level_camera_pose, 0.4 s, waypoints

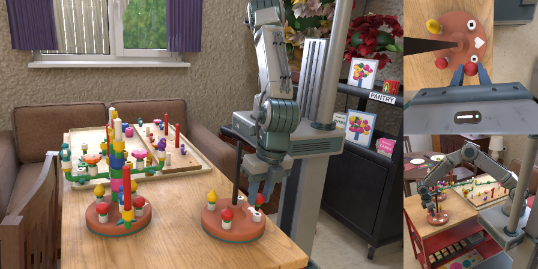R 157 391 684, -8 98 16, 92 1 39, 30. Base. Camera 493, 1 32 95, 100 -4 0
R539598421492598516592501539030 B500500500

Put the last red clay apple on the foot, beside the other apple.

R539599421492599515592501539020
